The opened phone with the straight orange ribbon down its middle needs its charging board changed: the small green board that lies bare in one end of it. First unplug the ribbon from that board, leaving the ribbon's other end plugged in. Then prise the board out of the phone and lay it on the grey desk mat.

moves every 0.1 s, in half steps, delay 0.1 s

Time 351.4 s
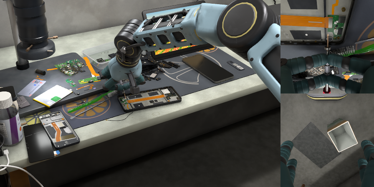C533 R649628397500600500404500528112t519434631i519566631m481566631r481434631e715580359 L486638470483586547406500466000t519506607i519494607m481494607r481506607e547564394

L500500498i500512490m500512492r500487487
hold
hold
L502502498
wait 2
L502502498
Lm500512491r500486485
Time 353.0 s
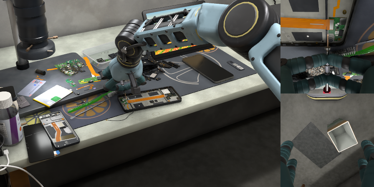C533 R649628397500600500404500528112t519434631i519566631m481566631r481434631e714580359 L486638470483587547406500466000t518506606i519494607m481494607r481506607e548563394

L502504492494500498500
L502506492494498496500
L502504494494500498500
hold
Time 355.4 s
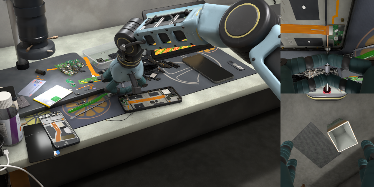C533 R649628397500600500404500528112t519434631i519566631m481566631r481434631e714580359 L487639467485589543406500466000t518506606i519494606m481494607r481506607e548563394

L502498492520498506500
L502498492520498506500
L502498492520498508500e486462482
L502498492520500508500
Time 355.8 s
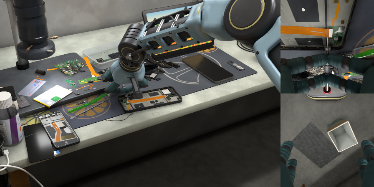C533 R649628397500600500404500528112t519434631i519566631m481566631r481434631e714580359 L487637467481583552406500466000t518506606i519494606m481494607r481506607e549557392

L502498492520500508500
L502498492518500506500
L502500494514500504500
hold
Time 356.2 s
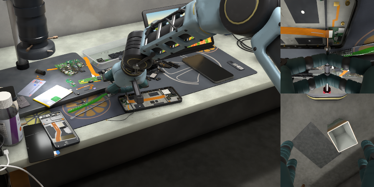C533 R649628397500600500404500528112t519434631i519566631m481566631r481434631e714580359 L488636466478578559406500466000t518506606i519494606m481494607r481506607e545551388

hold
hold
hold
L498504500498498500500t500492493i500511493m500512490
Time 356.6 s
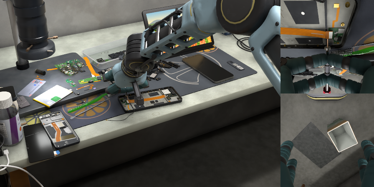C533 R649628397500600500404500528112t519434631i519566631m481566631r481434631e714580359 L488636466478577560406500466000t518506606i519494606m481494607r481506607e544551387

L496504504494498498500
L496504506492498498500
L496504508492498496500
L496504510492498496500
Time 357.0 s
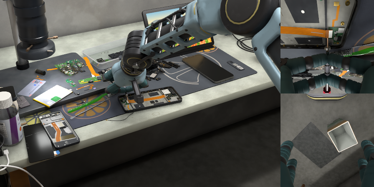C533 R649628397500600500404500528112t519434631i519566631m481566631r481434631e714580359 L487637466479580556406500465000t518506606i519494607m481494607r481506607e547554390

L496504510490500496500
hold
hold
Li500511494r500485482
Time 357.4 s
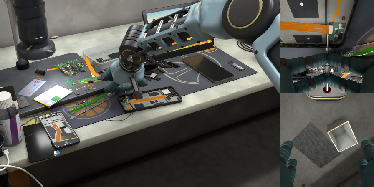C533 R649628397500600500404500528112t519434631i519566631m481566631r481434631e714580359 L487637468481583552406500465000t518506606i519494607m481494607r481506607e548558392

hold
hold
L502502500502506500500
L504504500502512500500
L508506502500522500500
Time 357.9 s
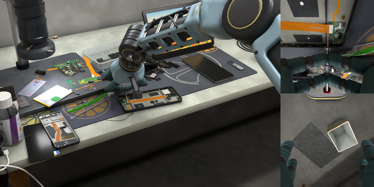C533 R649628397500600500404500528112t519434631i519566631m481566631r481434631e714580359 L487637468482583553406500467000t518506606i519494607m481494607r481506607e548558392

R500500498 L510506502500530500500
L512506502498534500500
L514506502500536500500
L514506500500536500500
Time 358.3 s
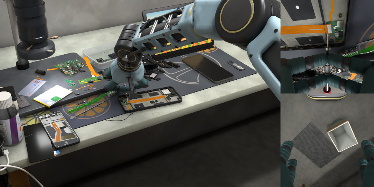C533 R649628397500600500404500528112t519434631i519566631m481566631r481434631e714580359 L489637469491584554401500483000t518506606i519494607m481494607r481506607e544559391

L514504500502534500500
L512504498502532500500
L510504498502528500500
L506504498502520500500
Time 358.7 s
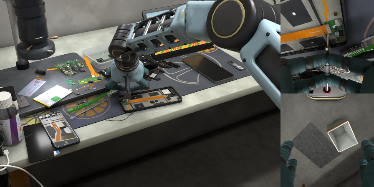C533 R649628397500600500404500528112t519434631i519566631m481566631r481434631e714580359 L491638469501584554400500501000t518507606i519494607m481494607r481506607e541560390

hold
hold
hold
L502504498502508500500
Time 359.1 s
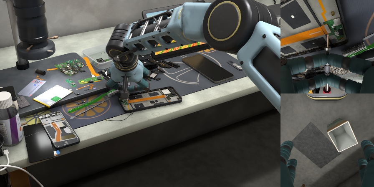C533 R649628397500600500404500528112t519434631i519566631m481566631r481434631e714580359 L492638469503584554400500505000t518507606i519494607m481494607r481506607e540560390

L504502498500516500500i500510495r500485481
L506502498500522500500e480510492
L506500498500524500500
L506498498
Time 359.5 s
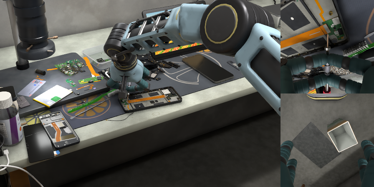C533 R649628397500600500404500528112t519434631i519566631m481566631r481434631e714580359 L493638469508585552401500515000t518507606i519494607m481494607r481506607e538561389

L502494498
L502492500
L500490500
L502490500502502500500
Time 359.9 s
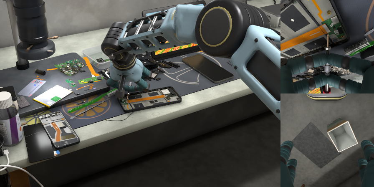C533 R648628397500600500404500528112t519434631i519566631m481566631r481434631e714580359 L493637469510585552402500518000t518507607i519494607m481494607r481506607e537561389

L502492498
hold
hold
hold
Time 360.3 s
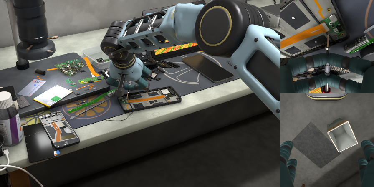C533 R649628397500600500404500528112t519434631i519566631m481566631r481434631e715580359 L493636469510584552402500519000t518507607i519494607m481494607r481506607e537561389

L500496496500498500500
L496494492496486494500
L492490486490472486500
L490490482486462480500
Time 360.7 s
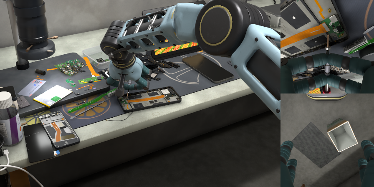C533 R649628397500600500404500528112t519434631i519566631m481566631r481434631e715580359 L492636468510585552401503513000t518507607i519494607m481494607r481506607e538561389

L488490482486458478500
L488494482486456478500
L488496480486454480500e512512510
L486496480486454480500e510514510
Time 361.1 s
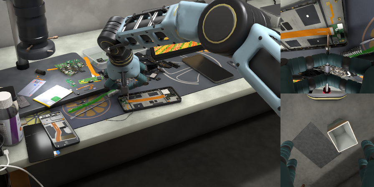C533 R649628397500600500404500528112t519434631i519566631m481566631r481434631e715580359 L490635465509588547402516489000t518507607i519494607m481494607r481506607e539562390

L488496480486454480500
L488496480486454480500
L486496480486452482500
L486498480486452482500
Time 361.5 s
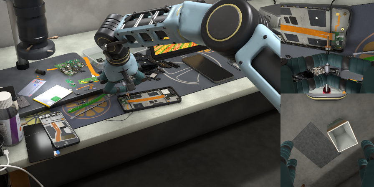C533 R649628397500600500404500528112t519434631i519566631m481566631r481434631e715580359 L488635462507590542411525462000t518507607i519494607m481494607r481506607e540563391

L486498480486452484500
L488498480488452484500
L488498480488452484500
L488498480488452484500
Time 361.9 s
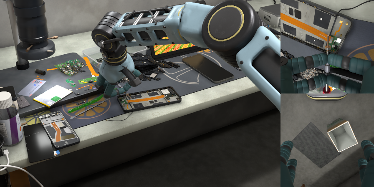C533 R649628397500600500404500528112t519434631i519566631m481566631r481434631e715580359 L486635459505593537427529438000t518507607i519494607m481494607r481506607e540564391

L486498480488452484500
L486498480488452486500
L486500480488452488500e490512500
L486500480488450488500
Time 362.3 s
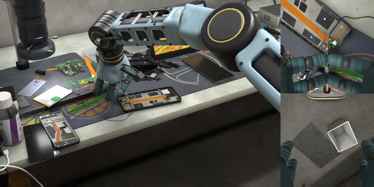C533 R649628397500600500404500528112t519434631i519566631m481566631r481434631e715580359 L483635457504595532449529419000t518507607i519494607m481494607r481506607e540566392

L488500480488450488500
L488500480488450488500
L488500482490450490500
L486500480490450490500
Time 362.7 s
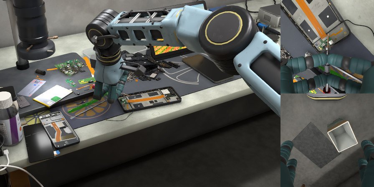C533 R649628397500600500404500528112t519434631i519566631m481566631r481434631e715580359 L481636454502596526475526407000t518507607i519494607m481494607r481506607e539568392

L486500482490450492500m500512491r500485480
L488500480490450492500
L488502480490450492500
L488502480490448492500
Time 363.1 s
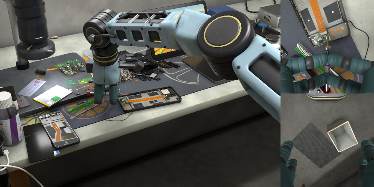C533 R649628397500600500404500528112t519434631i519566631m481566631r481434631e715580359 L479636451500598521503521402000t518507607i519494607m481494607r481506607e538570392

L486504480490448492500
L486504480492448494500
L488504480492450496500e486510496
L488504480492450496500e488510494
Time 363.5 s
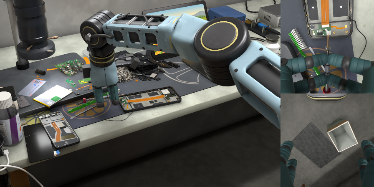C533 R648628397500600500404500528112t519434631i519566631m481566631r481434631e715580359 L476637448499599516532516407000t518507607i519494607m481494607r481506607e537573391

L488504480492448496500
L486504480492448496500
L488506480492448498500
L488506480492448498500
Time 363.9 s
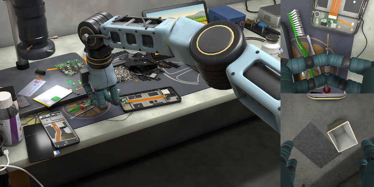C533 R649628397500600500404500528112t519434631i519566631m481566631r481434631e715580359 L474638445497599511558510419000t518507607i519494607m481494607r481506607e534574390

L488506480492448500500
L488506478492448500500
L488506480494452500500
L492514486496464500500
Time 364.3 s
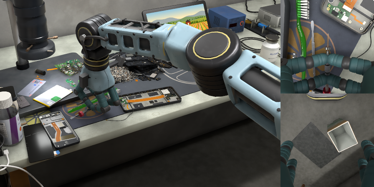C533 R649628397500600500404500528112t519434631i519566631m481566631r481434631e715580359 L472640442495600505579507439000t518507607i519494607m481494607r481506607e533577390

L496520490
L500522494
L502520496
hold
